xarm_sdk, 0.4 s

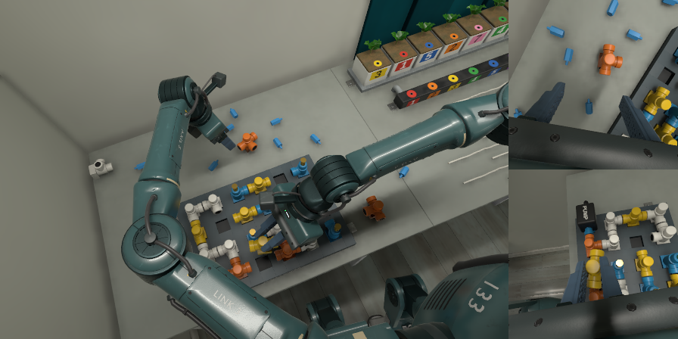R 304 281 154, -13 61 -78, 98 21 0, 20. L 600 322 113, 12 -25 -96, -91 -42 0, 80. Base. Camera 147 300 798, 44 -5 -90, -24 -97 -6
right.set_servo_cartesian([303.8, 281.4, 154.3, 180.0, -38.6, 102.0])
right.set_gripper_position(153)
left.set_servo_cartesian([599.5, 322.2, 112.9, -180.0, -16.1, -64.9])
left.set_gripper_position(616)
base.move(0.0, 0.0, 0.0)

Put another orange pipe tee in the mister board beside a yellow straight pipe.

right.set_servo_cartesian([286.5, 288.5, 104.6, 179.8, -38.9, 114.4])
right.set_gripper_position(131)
left.set_servo_cartesian([607.1, 272.4, 99.2, -180.2, -12.5, -80.4])
base.move(-0.2, 0.2, 0.0)
